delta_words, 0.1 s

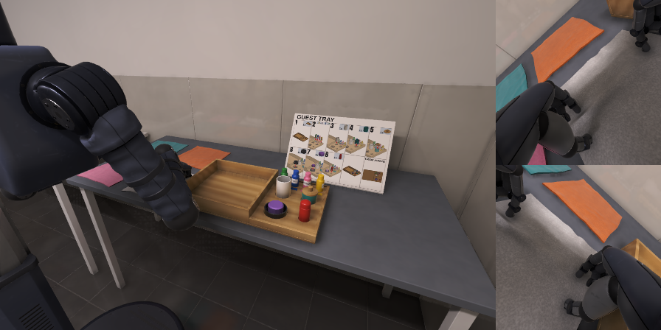R -312 517 896, -7 100 4, 23 -2 97, 24, tips 15 20 125, 15 74 125, 6 44 74, -10 40 66, -21 40 59. L -475 517 973, 8 100 -3, -60 2 -80, 24, tips 15 -20 124, 15 -73 125, 6 -44 74, -10 -40 66, -21 -39 60. Base. Camera 534, -1 43 90, 100 2 0

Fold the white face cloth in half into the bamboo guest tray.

R down 2 close 17t500505500i500496500m500500500r500501500l500500500 L down 2 tipaway 0 close 17t500496500i500505500m500500500r500500500l500500500 B500500500
